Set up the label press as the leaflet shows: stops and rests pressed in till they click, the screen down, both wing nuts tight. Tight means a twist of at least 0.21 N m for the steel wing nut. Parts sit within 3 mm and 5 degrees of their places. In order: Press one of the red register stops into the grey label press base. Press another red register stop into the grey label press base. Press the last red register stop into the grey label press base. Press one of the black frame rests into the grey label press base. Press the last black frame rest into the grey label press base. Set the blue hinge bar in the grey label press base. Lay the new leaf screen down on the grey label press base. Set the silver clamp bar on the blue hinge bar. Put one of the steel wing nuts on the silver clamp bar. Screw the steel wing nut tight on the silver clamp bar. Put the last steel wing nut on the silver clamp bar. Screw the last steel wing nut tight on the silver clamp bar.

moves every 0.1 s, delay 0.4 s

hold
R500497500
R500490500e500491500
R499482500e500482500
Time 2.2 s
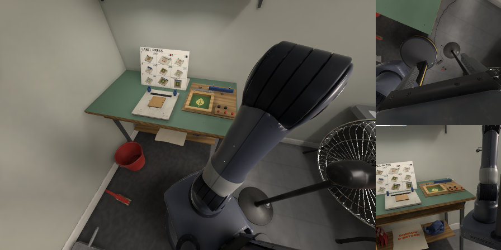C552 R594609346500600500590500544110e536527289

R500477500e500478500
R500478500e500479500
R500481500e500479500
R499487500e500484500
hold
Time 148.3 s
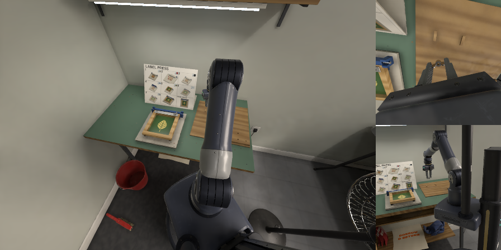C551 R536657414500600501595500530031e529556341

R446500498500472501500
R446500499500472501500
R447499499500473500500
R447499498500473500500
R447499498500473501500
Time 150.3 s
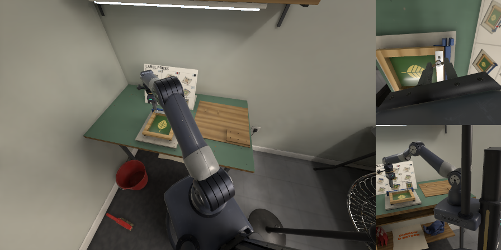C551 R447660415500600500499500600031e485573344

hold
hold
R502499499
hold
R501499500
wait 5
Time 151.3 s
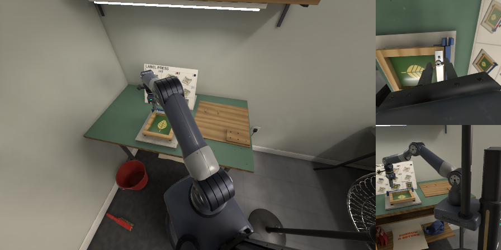C551 R447660415500600500499500600031e485573344

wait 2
R501500499
R501502500
R501504500
R501505500
R501505500
R502505500
R502505499
R501505499
R500505500
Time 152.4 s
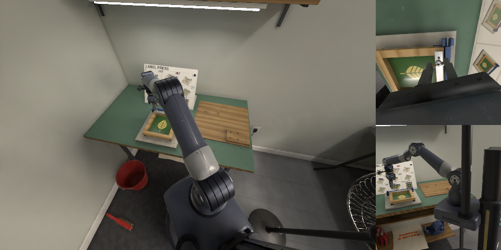C551 R447662415500600500499500600031e485575344

R500505500
R501504499
R501505499
R501505500
R501507499
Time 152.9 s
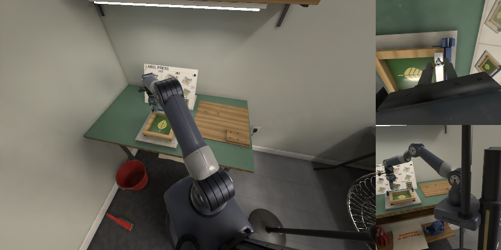C551 R448665415500600500499500600031e485576345

hold
R500500499
hold
hold
R500500499500523500500
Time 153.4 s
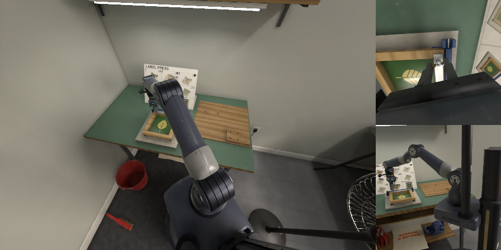C551 R448668415500600500499500600031e485577346

R500500499500546500500
R500500500500555500500
R501500500500554500500
R501500500500555500500
R501500500500555501500
R501500500500556501500
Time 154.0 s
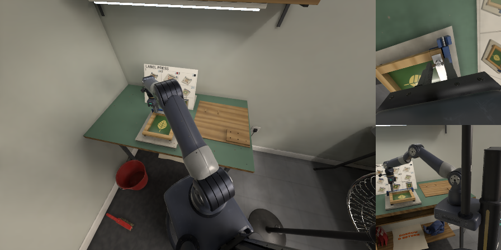C551 R448668415500600500541500591031e484577346

R501500500500555500500
R501500500500554500500
R501500499500553501500
R501500499500538501500
R501500500500517500514
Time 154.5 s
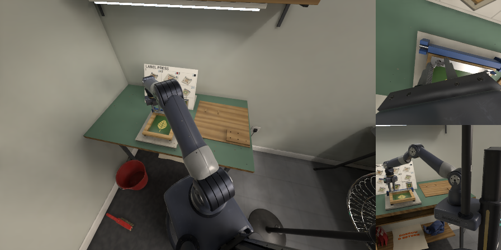C551 R448668415500600500599500511031e484577346

R501500500500484500509
R501500499500456501500
R501499499500444501500
R501499499500442500500
R501500500501442500500
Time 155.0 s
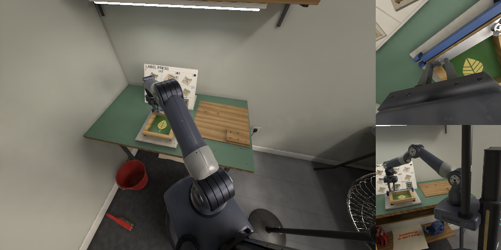C551 R448668415501600500587500451037e484577346

R500499500501443500500
R501499499500442500500
R501500499500442500500
R501500499501442500500
R500499499501442500500
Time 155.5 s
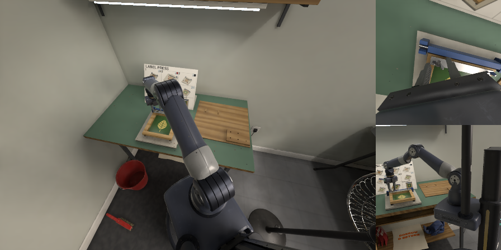C551 R448669415500600500586500551040e485577346

R500499499500441500500
R501500500500442500500
R501500500501442500500
R501500499501442500500
R500499499500441500500
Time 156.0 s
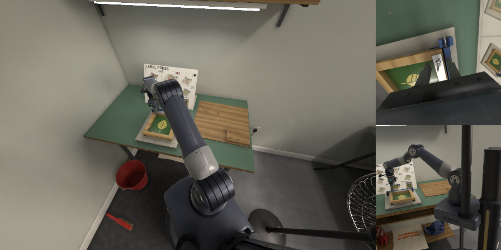C551 R448669415500600500493500600040e485577346

R500499499500442500500
R501500499501442500500
R501500499501445500500
R501499500500461500500
R501499500500479500471
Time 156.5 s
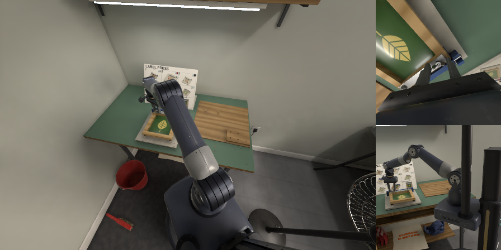C551 R448669415500600500408500539040e484578346

R501499500500491501500
hold
hold
hold
hold
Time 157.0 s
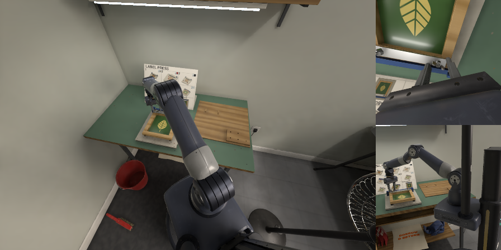C551 R448669415500600500405500469033e484578346

hold
hold
R500499499500525500500
R500499499500550500500
R500499499500559500500
R501499499500559500500
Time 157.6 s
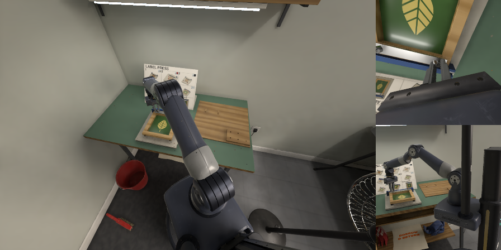C551 R448669415500600500405500468014e485578346

R501499499499560500500
R501499499499560500500
R501499499500559500500
R501499499500559500500
R500499499500560500500
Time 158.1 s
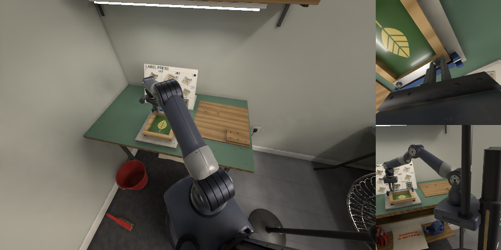C551 R448669415500600500425500566014e484578346

R500499499499561500500
R501499499499560501500
R501499499500559501500
R501499499500559500500
R501499499499560500500
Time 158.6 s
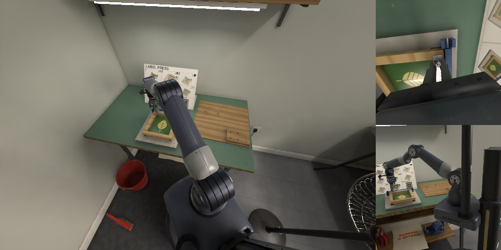C551 R448669415500600500527500596014e484578346

R501499499499560500500
R501499499500560500500
R501499499500560500500
R500499499500560501500
R500499499499560501500
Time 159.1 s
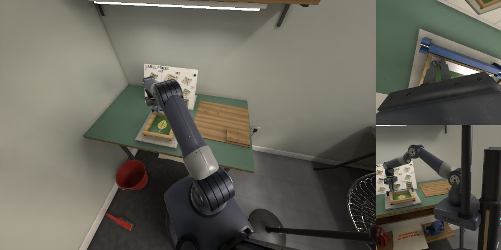C551 R448669415500600500598500518014e484578346

R500499499499559500500
R501499499500559500500
R501499499500560500500
R501499499500560500500
R501499499500560500500
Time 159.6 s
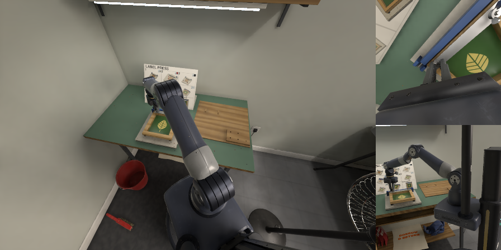C551 R448669415500600500559500419014e484578346

R501499499500559501500
R500499499500557501500
R501499499499541500500
R501499499499518500526
R501499499500484500500
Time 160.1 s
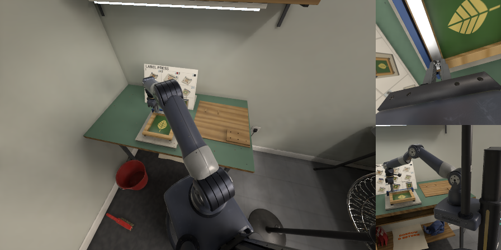C551 R448669415500600500452500412014e485577346

R501499500501455500500
R500499500501442500500
R500499499500441500500
R501499499500441500500
R501499500500440500500
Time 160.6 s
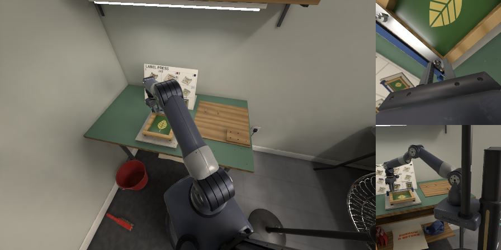C551 R448669415500600500448500414035e484578346

R501499500501440500500
R501499499501440500500
R501499499500440500500
R501499499500441500500
R501499499500441500500
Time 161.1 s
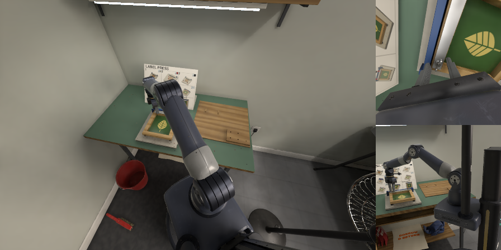C551 R448669415500600500555500416040e484578346

R501499499500441500500
R500500500500441500500
R501499500500441500500
R501499499500440500500
R501499499501440500500
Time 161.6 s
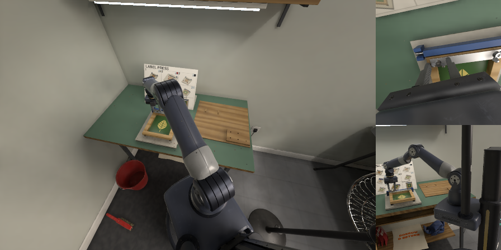C551 R448669415500600500599500513040e484577346

R500499500501441500500
R501499500500441500500
R501500499500440500500
R501499499501440500500
R500498499501441500500
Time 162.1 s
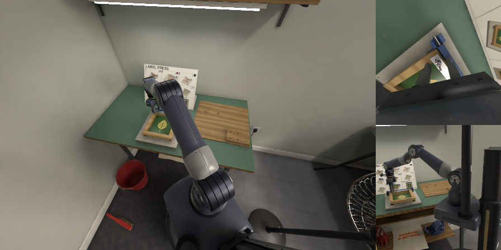C551 R448669415500600500531500595040e484577346

R501499499500441500500
R501500500500440500500
R501499500500441500500
R501499499501440500500
R501499499501444500500
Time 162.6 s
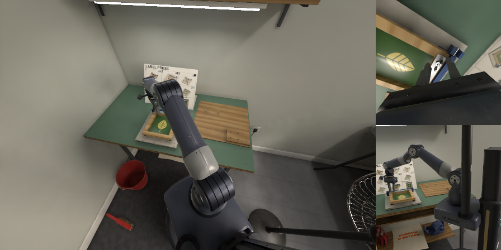C551 R448669415500600500427500569040e484577346

R500499500500460500500
R500499500500479500471
R501499499500491501500
hold
R501499500500500500500
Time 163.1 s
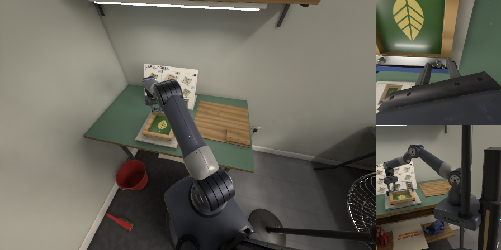C551 R448669415500600500403500477040e484578346

hold
hold
hold
hold
R501499500500525500500
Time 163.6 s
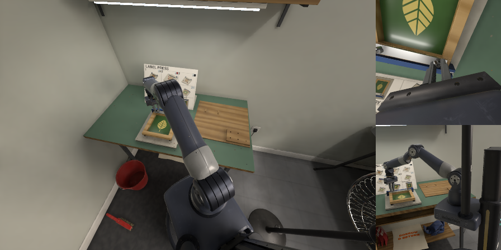C551 R448669415500600500405500469014e484578346

R501499500500550500500
R501499500500559500500
R501499500500560500500
R502499500500560500500
R502499499500560500500
R502499499500559500500
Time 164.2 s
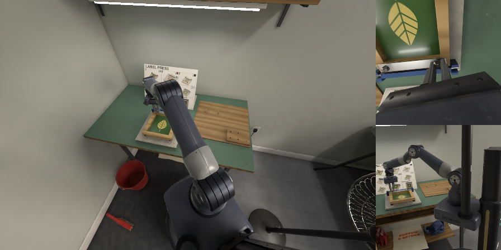C551 R448669415500600500404500527014e484578346

R502499499499559500500
R501499499499560500500
R502499499499560500500
R502499499499559500500
R502499499499560500500
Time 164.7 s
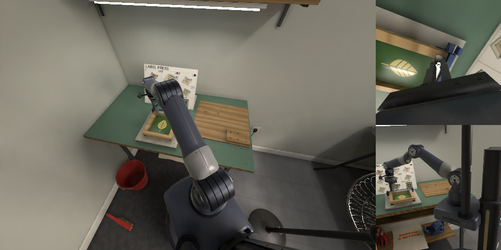C551 R448669415500600500482500598014e485577346

R501499499499560500500
R501499498499559500500
R501499498499560500500
R501499498499560500500
R501499498499560500500
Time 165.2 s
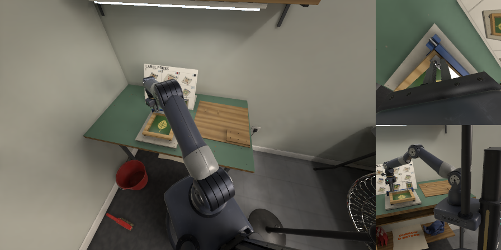C551 R448669415499600500581500558014e485578346

R500499498499559500500
R500499498499560500500
R500499498500560500500
R500499498500559500500
R499499499499559501500
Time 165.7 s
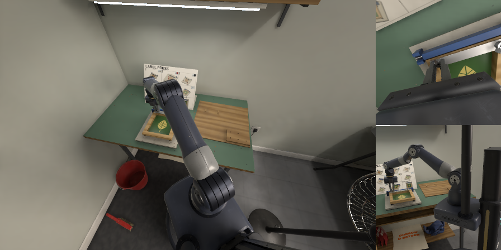C551 R448669415500600500588500453014e485578346

R499499499499560501500
R499499499500560500500
R500499499500560500500
R500499499500556500500
R500499499500541500500
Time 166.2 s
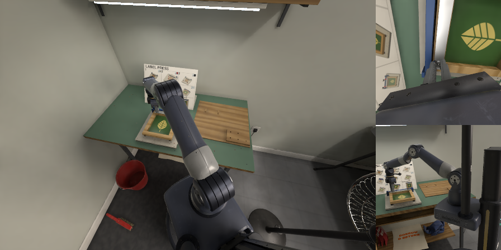C551 R448669415500600500495500400014e484578346

R500499500500517500526
R500499500500484501500
R500499500501455501500
R501499499501442500500
R501499499500440500500
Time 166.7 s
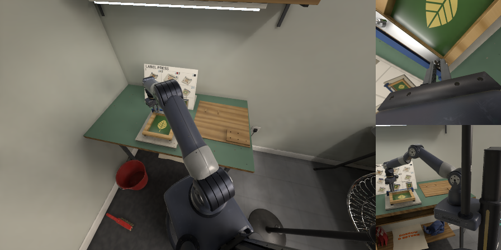C551 R448669415501600500424500435014e484578346

R501499499500440500500
R501499500500440500500
R501499499500441500500
R501499499500441500500
R500499500501440501500
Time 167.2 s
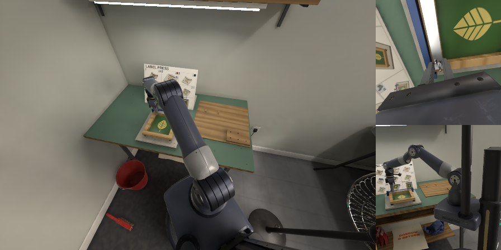C551 R448669415500600500513500401031e484578346

R500499500500440501500
R501499499500441500500
R501499499501441500500
R501499499501441500500
R501499499500440500500
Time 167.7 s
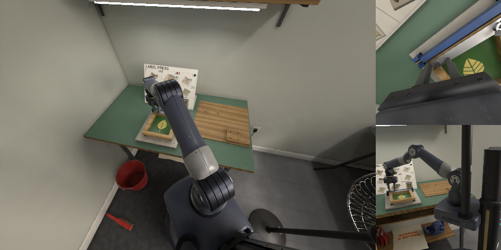C551 R448669415500600500595500470040e484578346

R501500499500440500500
R501500500501441500500
R501499500501440500500
R501499499500441500500
R501499499500441500500
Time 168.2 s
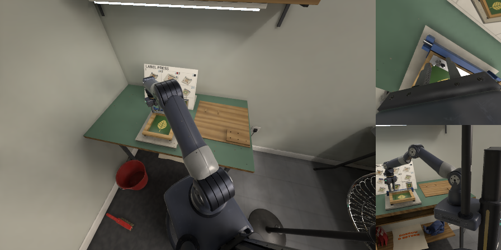C551 R448669415500600500569500572040e485578346

R501499500501440500500
R501499500501440500500
R501499499501441500500
R500499499500441500500
R500499499500440500500
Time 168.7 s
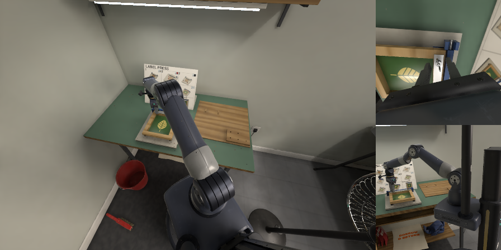C551 R448669415500600500465500594040e485578346

R501500500501441500500
R501499500501444500500
R501498499500461500500
R501499499500479500471
R501499500500491501500
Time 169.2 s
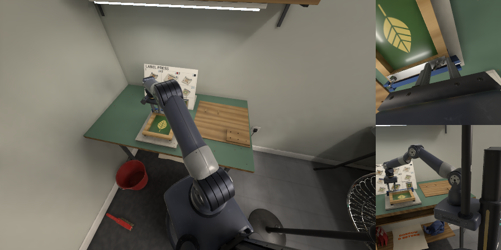C551 R448670415500600500400500509040e484578346

hold
R501499499500500500500
hold
hold
R501499499500525500500
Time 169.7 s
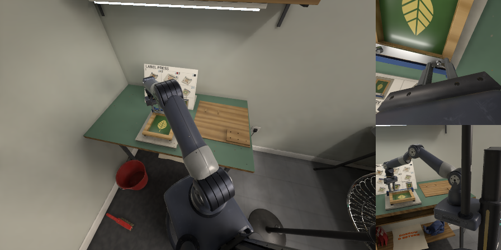C551 R448669415500600500405500469031e485578346

R501499499500550500500
R501499499500559500500
R501499499500559500500
R501499499499560500500
R501499499499559500500
R501499499499559500500
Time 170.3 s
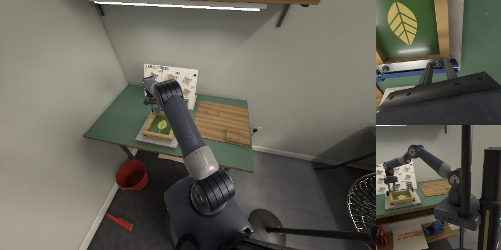C551 R448669415500600500404500527030e485577346

R502499499499560500500
R502499499499560500500
R501499499499560500500
R501499499499559500500
R501499499499559500500
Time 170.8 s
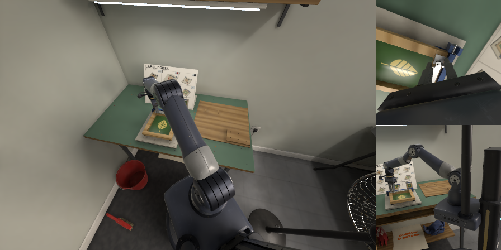C551 R448669415500600500482499598030e485577346

R501499499499559500500
R501499499499560500500
R501499499500560501500
R501499499500560501500
R500499499499559501500
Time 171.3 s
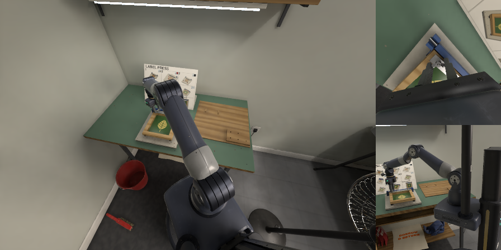C551 R448669415500600500581500559031e484578346

R500499498499560501500
R500499499500560500500
R500499499500560500500
R500499499500559500500
R500499499500559500500
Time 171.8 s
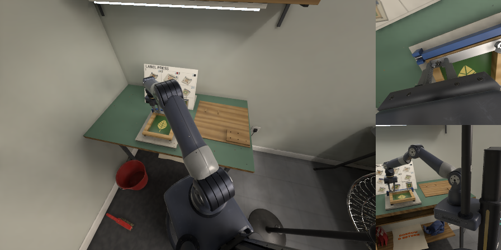C551 R448669415500600500588500452031e485578346

R500498499500560501500
R500498499500559501500
R500498499499560500500
R500498499499556500500
R500498499500540501500
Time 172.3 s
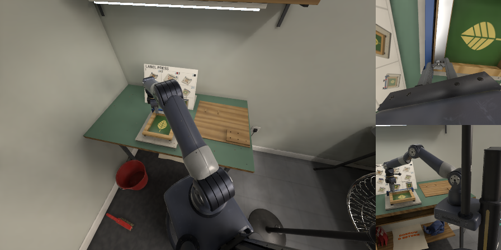C551 R448670415500600500495500400031e484577346

R500498500500518501515
R500498500500486500509
R501500499500459500500
R501500499500447500500
R501499500501445500500
